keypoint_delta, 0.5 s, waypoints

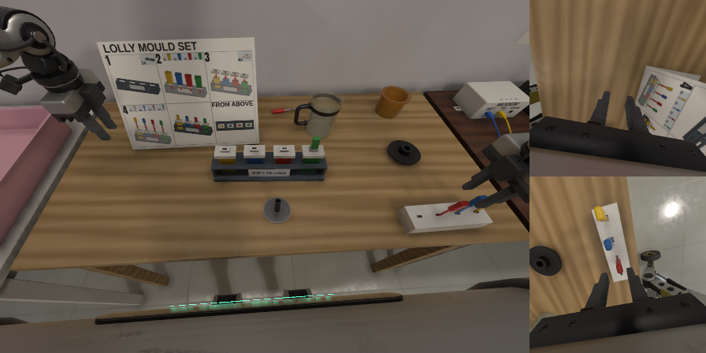R 439 375 200, 0 100 -1, 7 -1 -100, 32. L -384 355 367, 0 100 0, -1 0 100, 28. Base. Head -4 57. Camera 527, 0 84 55, 100 0 0

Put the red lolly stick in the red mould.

R500551500499499501500499501 L500500500 B500500500
